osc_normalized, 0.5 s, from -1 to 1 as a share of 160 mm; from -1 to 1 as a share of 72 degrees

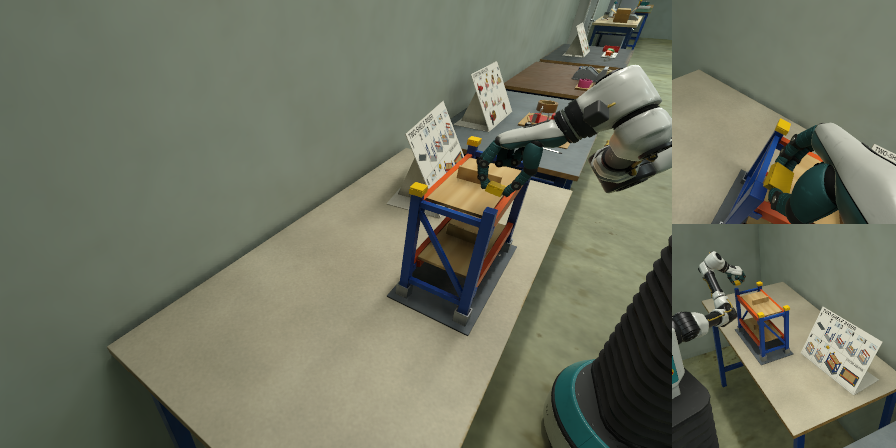R 389 -709 351, 14 -18 -97, -27 -95 13, 23, tips 15 29 123, 22 68 125, 7 68 125, -10 43 56, -22 42 51. Base. Camera 1076 -767 679, -78 -30 -56, -36 93 0

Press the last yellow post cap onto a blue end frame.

[0.040, 0.033, -0.093, -0.039, 0.003, 0.000, 0.82, 0.000, 0.000, 0.000, 0.000, 0.000, 0.000, 0.000, 0.000, 0.000, 0.000, 0.000, 0.000, 0.000, 0.000, 0.000, 0.000, 0.000, 0.000]
